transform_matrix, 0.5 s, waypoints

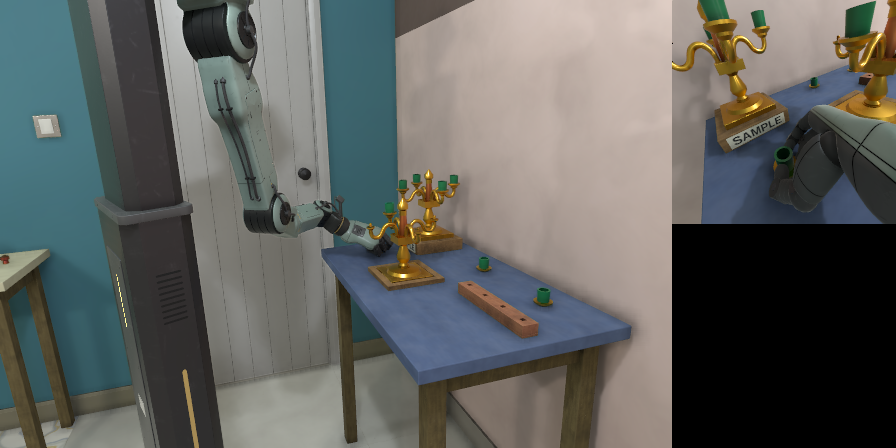R 660 190 18, 66 23 -71, 33 -94 -1, 11, tips 22 34 129, 24 76 131, 8 52 83, -13 49 74. Base. Camera -294 -857 470, 58 78 -25, 80 -60 -5
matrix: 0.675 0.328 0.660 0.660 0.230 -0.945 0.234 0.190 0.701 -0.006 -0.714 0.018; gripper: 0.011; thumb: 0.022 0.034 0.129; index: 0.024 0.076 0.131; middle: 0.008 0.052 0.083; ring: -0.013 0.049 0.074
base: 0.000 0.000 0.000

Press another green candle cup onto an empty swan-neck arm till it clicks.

matrix: 0.671 0.369 0.644 0.650 0.267 -0.930 0.254 0.192 0.692 0.001 -0.722 0.055; gripper: 0.000; thumb: 0.025 0.055 0.118; index: 0.028 0.054 0.118; middle: 0.008 0.053 0.077; ring: -0.013 0.050 0.068
